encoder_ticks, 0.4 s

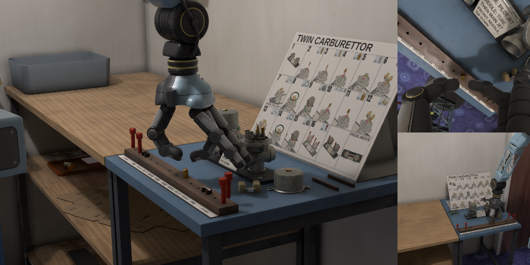R joints -19 35 -12 122 16 25 56, 597 88 857, 0 0 -100, 48 -88 0, 17, tips 0 -21 158, 30 117 164, 0 19 160, -30 125 157. Torso joints 510. Base. Camera -172 -953 1232, 59 77 -24, 79 -62 -3
1828,2446,1912,3434,2235,2327,2680,17,0,-21,158,30,117,164,0,19,160,-30,125,157,510,0,0,2048

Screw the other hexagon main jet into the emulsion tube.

1832,2447,1916,3436,2237,2325,2675,17,0,-21,158,30,124,158,0,19,160,-30,125,157,510,0,0,2048
